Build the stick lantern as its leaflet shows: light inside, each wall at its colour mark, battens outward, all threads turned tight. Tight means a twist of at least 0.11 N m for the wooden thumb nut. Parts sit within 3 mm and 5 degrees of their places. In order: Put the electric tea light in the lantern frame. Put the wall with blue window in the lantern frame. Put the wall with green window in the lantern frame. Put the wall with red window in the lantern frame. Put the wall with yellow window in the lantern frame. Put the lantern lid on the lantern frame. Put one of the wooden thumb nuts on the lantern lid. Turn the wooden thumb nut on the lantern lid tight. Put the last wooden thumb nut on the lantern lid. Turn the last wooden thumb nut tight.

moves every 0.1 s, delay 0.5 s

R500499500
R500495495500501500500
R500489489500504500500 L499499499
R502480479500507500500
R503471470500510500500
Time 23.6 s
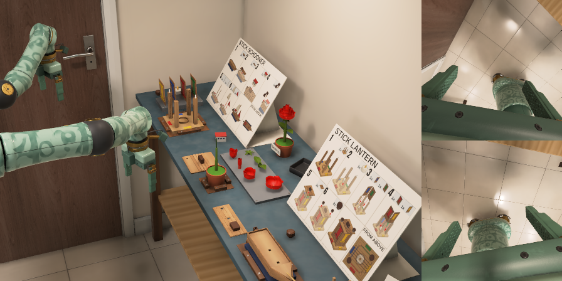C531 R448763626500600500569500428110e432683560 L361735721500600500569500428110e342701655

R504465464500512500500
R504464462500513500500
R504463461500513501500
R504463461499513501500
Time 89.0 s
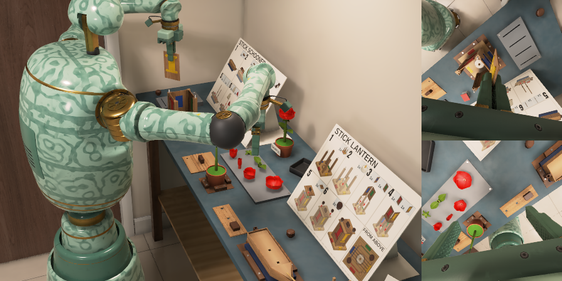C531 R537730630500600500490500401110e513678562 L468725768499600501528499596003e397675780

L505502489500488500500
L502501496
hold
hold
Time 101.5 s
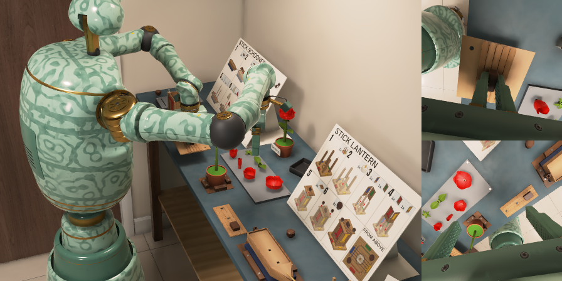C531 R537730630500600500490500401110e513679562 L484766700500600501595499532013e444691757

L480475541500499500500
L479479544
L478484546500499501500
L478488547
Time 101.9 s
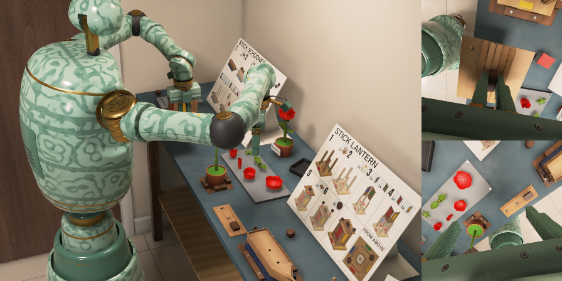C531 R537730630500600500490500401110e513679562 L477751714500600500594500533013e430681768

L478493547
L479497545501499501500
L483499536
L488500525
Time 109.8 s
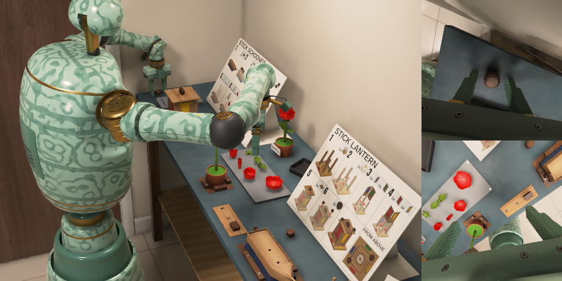C531 R537730630500600500490500401110e513679562 L445785823500600499586501551039e394700782

hold
hold
L500489500
L500477499
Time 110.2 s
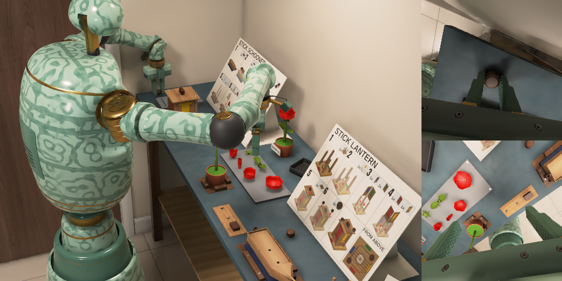C531 R537730630500600500490500401110e513679562 L445785823500600499586501551024e395699782

L501462497
L501453492500497500500
L505455477500486500500
L510463463500473500500
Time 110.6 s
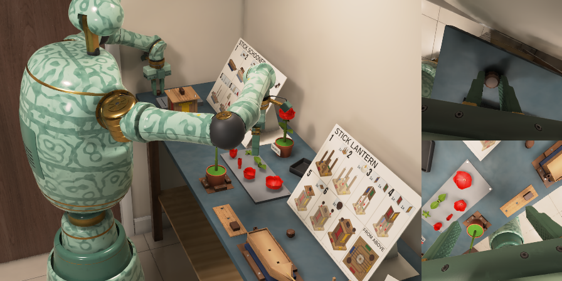C531 R537730630500600500490500401110e513679562 L445783823500600499586501551024e394698782

L512468455499467500500
L513471452499467500500
L513472451499467500500
L513473451499466500500
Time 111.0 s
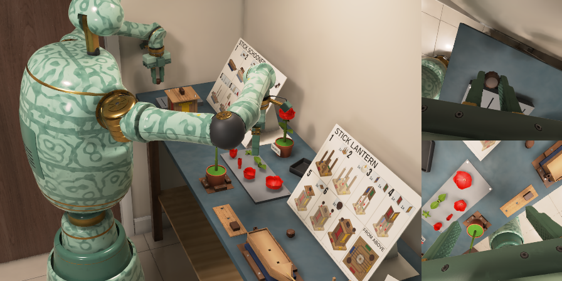C531 R537730630500600500490500401110e513679562 L446766819500600500581500559024e387690783

L513475450499464500500
L514478449499462500500
L514482448499464500500e516490499
L514486449499468500500e518493499
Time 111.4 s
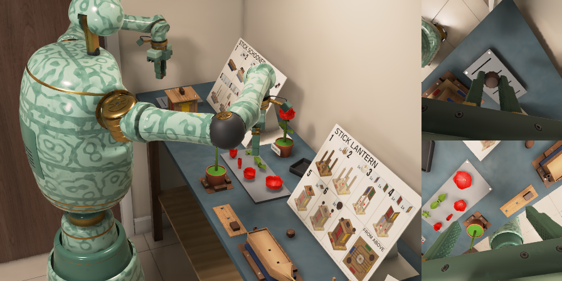C531 R537730630500600500490500401110e513679562 L452753800500600501545499589024e383685782

L511492458499474501500e517496499
L507497470498481501500
L504499484499490500500
L500500494
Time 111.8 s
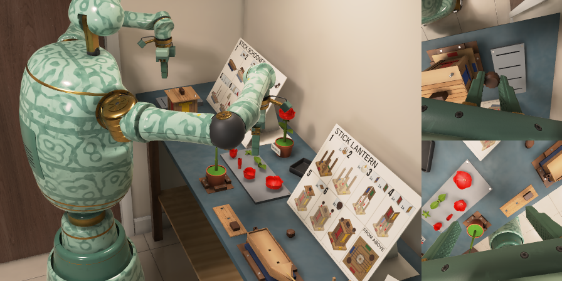C531 R537730630500600500490500401110e513679562 L458744779499600501493499600024e386682782

hold
hold
L500505500
L500511499
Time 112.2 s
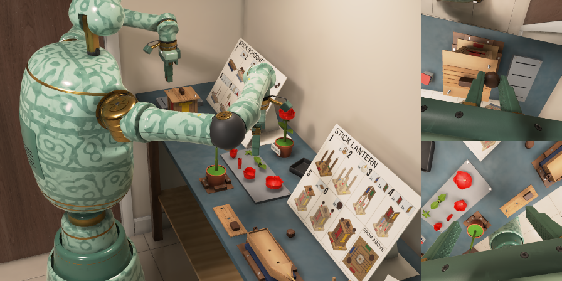C531 R537730630500600500490500401110e513679562 L462742766498600500465499594024e392681782

L500514499
L499513500
L499508500
hold
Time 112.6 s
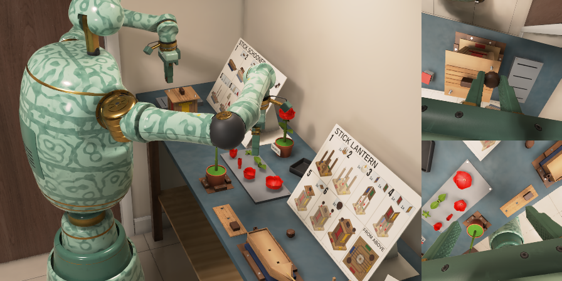C531 R537730630500600500490500401110e513679562 L462743766498600500465499594024e392682782

hold
hold
L500502500
L500504501
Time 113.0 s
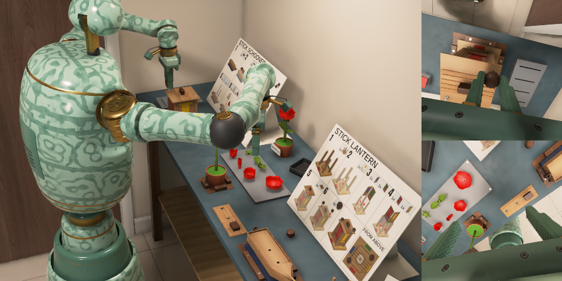C531 R537730630500600500490500401110e513679562 L462748765499600500465500594024e392684782

L500505501
L500504500
L499505499
L500506500
hold
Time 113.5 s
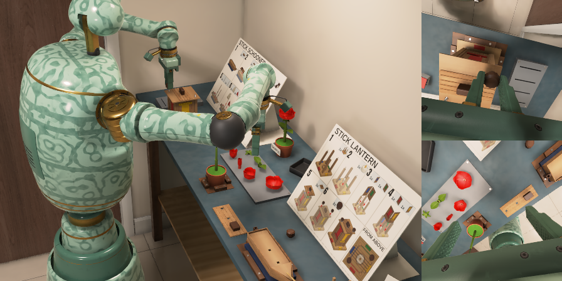C531 R537730630500600500490500401110e513679562 L462749766498600500465500594024e392684782

hold
hold
L500500500500521500500
L500500500500543500500
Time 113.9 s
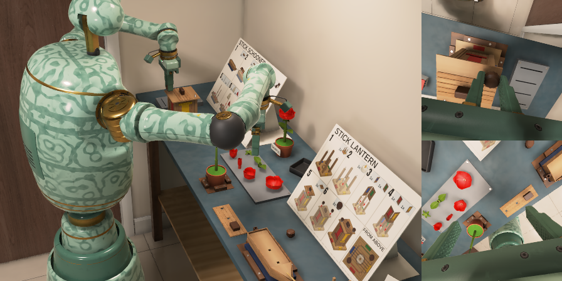C531 R537730630500600500490500401110e513679562 L462751766498600500465499594024e393685782

L500500500500552501500
L500500500500552501500
L500500500500552500500
L500500500500552500500
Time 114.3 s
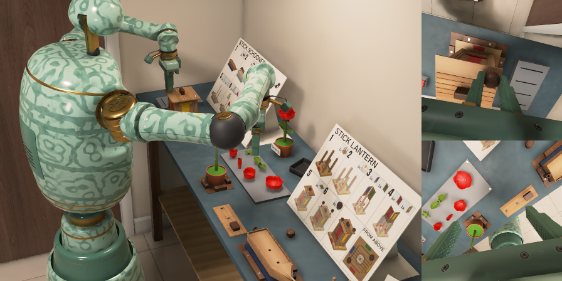C531 R537730630500600500490500401110e513679562 L462751766498600500476500597024e393685782

L499500500500553501500e501491499
L499500501500553501500
L500500501499553501500
L500500500499552501500
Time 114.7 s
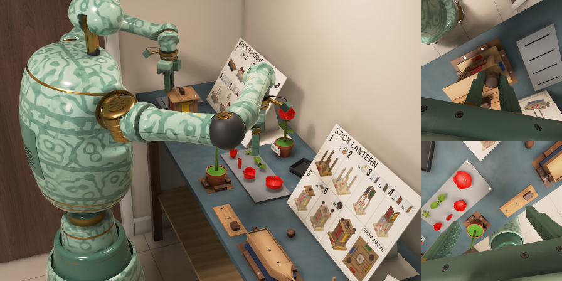C531 R537730630500600500490500401110e513679562 L462751765498600500550501587024e393683782

L500500500500552500500
L500500500500552500500
L500500501500553501500
L500500501500553501500
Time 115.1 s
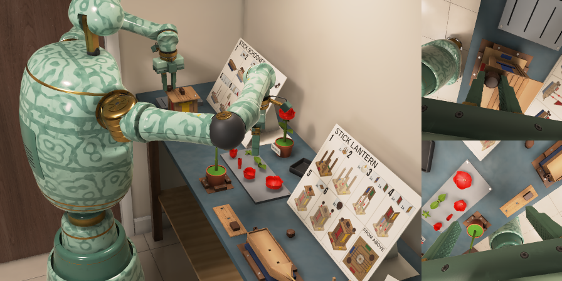C531 R537730630500600500490500401110e513679562 L462751766498600500599502517024e393680781

L500500501500552500500
L500500500501549500510
L500500500501531500500e502495500
L500500500500512500500
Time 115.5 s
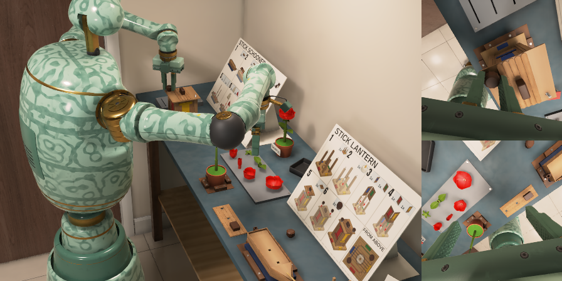C531 R537730630500600500490500401110e513679562 L462751765499600500587501451024e394679781

hold
L499500500500496500500
L499500500500478500500
L500499500500459500500
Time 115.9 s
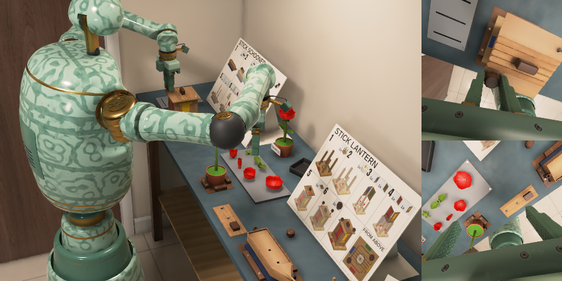C531 R537730630500600500490500401110e513679562 L462751766499600501540501409034e394677781

L500499500500450500500
L499500500500449500500
L499500499500449500500
L499499499501448499500e501502500
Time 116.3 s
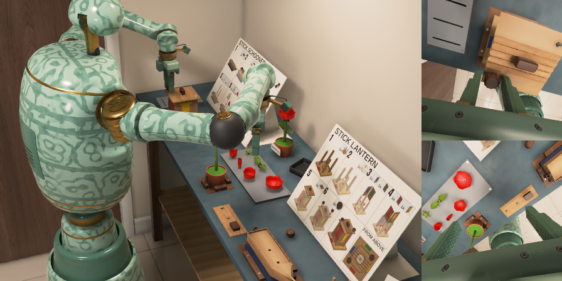C531 R537730630500600500490500401110e513679562 L462751766499600500550501413034e394677781

L500500500501448499500
L500500500500448499500
L499500500499449500500
L499499500500449500500
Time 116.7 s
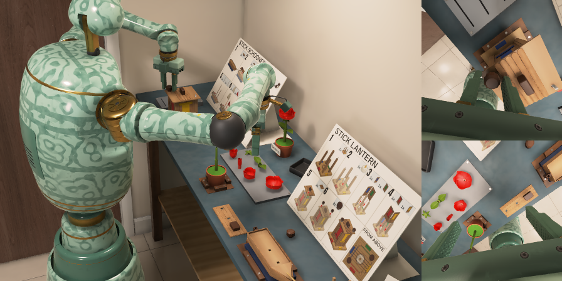C531 R537730630500600500490500401110e513679562 L462751766498600500595502470034e394680781

L500499500501448499500
L500499499500448499500
L499500499500449499500
L499500500500449500500e501503500
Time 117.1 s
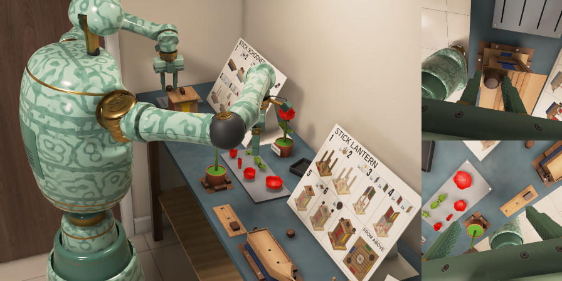C531 R537730630500600500490500401110e513679562 L462751766498600500585502553034e393681782

L500500500500448500500
L500500500500448500500
L499500500500449499500
L499499500501449499500
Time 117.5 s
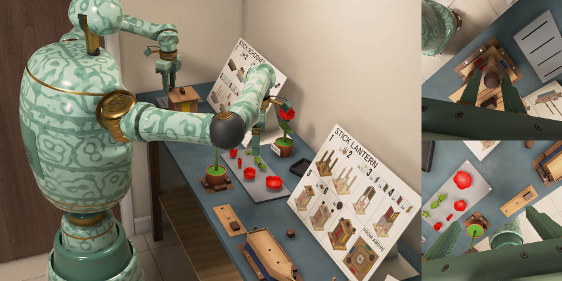C531 R537730630500600500490500401110e513679562 L462751766498600500525501597034e393684782

L500499499500449500500
L500499499500448500500e501502500
L500500500500448500500
L500500500501448500500
